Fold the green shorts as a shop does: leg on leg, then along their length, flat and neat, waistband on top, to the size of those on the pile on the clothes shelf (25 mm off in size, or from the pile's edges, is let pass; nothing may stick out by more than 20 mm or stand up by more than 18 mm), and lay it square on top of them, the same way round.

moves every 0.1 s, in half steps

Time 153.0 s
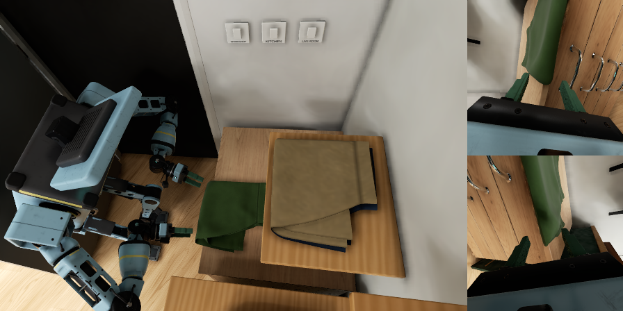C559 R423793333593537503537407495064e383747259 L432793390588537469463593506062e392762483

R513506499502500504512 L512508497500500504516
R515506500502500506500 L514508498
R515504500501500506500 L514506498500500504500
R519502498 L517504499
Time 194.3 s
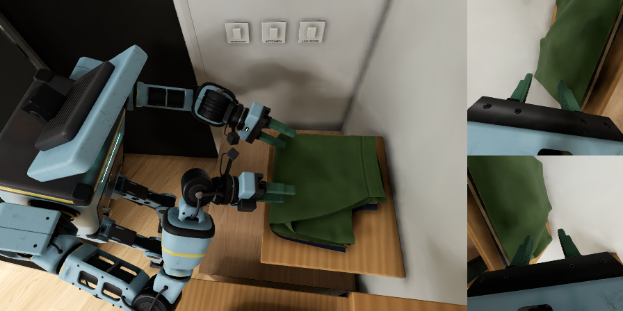C559 R516661317592538504538408494051e433687262 L521661353587538469461592506051e453693424

R518504506 L516504487
R511512504501500502500 L509510492501500502500
R508518503501500502500 L507518495
R505524502 L505524496
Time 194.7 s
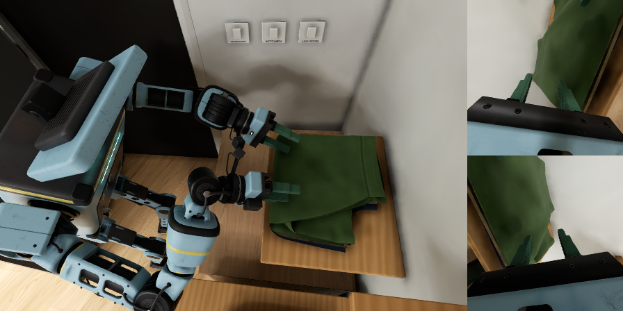C559 R518664318592540504540409493051e434687264 L523664352587540470460591506051e453693422

R503526501 L504526498
R502516499 L502518499
R500506500
hold
hold
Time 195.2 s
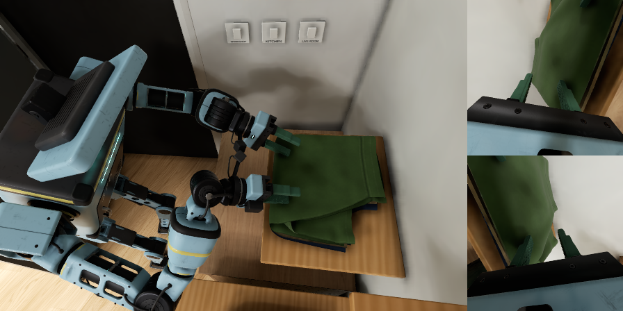C559 R519667318592540504540408493051e433690264 L523667351587540470460592506051e452695422

L500500500501500502500
R500502500499500503500 L500502500
R500506500 L497506499498502501500
R500506500 L498508501
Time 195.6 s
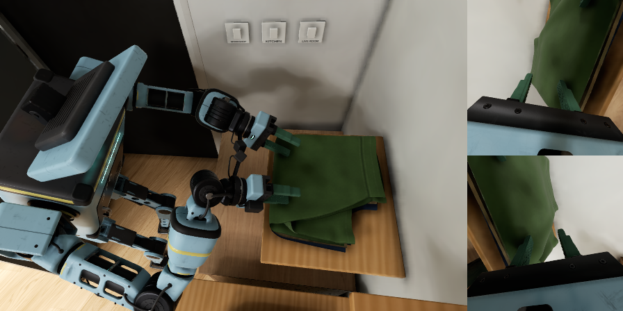C559 R519668318591541504541409494051e433689264 L523668351586540469459591506051e452696422

R500508500 L500506500500500500500
R500506500 L500506500
hold
R500504500 L500504500
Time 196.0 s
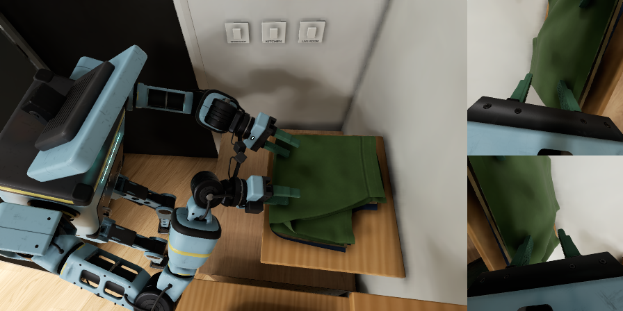C559 R519669318591541504541409494051e433690264 L523669351586540469459591506051e452697423

R500504500 L500504500
R500504500 L500506500
R500504500
L500504500
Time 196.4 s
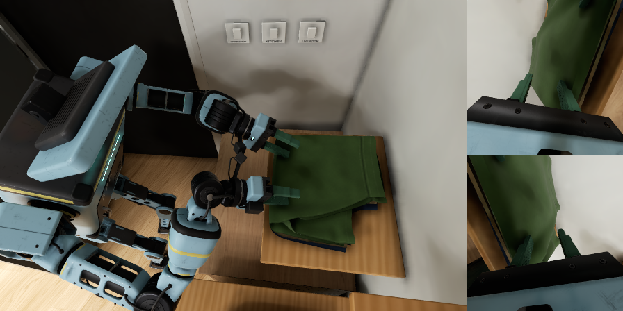C559 R519670318591541504541409494051e433691264 L523670351586540469459591506051e452697423

R502504499 L502504499
R502506499 L502504499
R500506500 L500504500
L500506500
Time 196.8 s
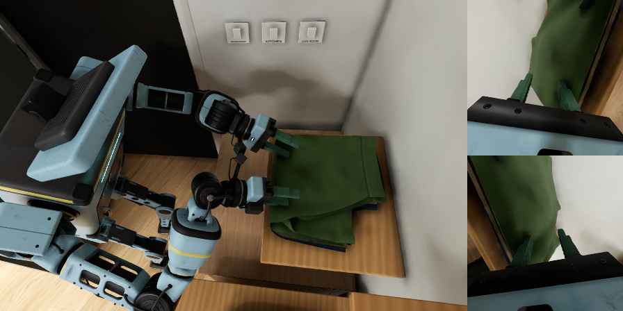C559 R519670318591540504541409494050e432691263 L523670351586540469460591506050e452697423

R502506499
R502508499 L502506499
L502508499
R502500499 L502500499
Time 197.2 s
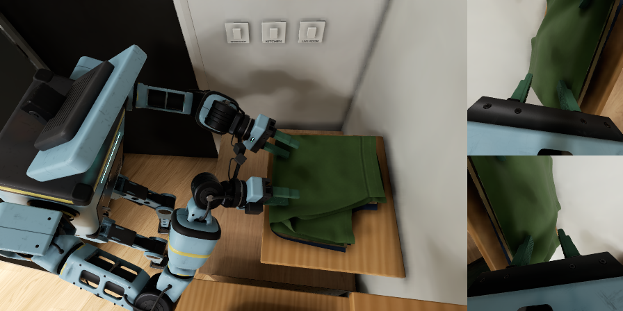C559 R518670318592540504540409494050e432692263 L522670351586540469460591506050e451698423

hold
hold
L500502500
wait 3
R500504500
L502504499
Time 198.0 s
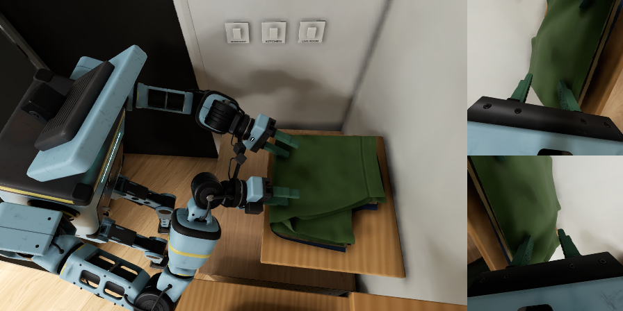C559 R519670318591540504541409494050e432691263 L522670351586540469460591506050e452697423

hold
R502506499 L500506500
hold
hold
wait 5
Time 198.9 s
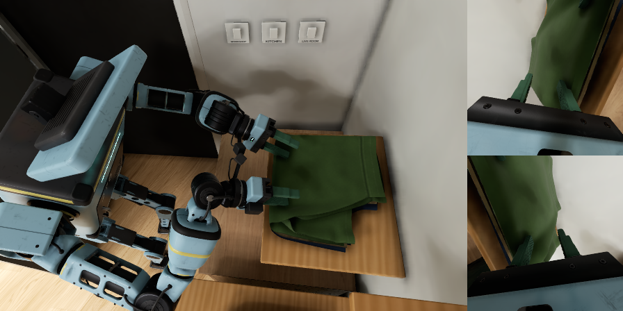C559 R519670318592540504540409494050e432692263 L522670351586540469460591506050e451698423

R502496499 L502494499
R500486500 L502486499
R500480500 L502480499
R500476500 L501478502
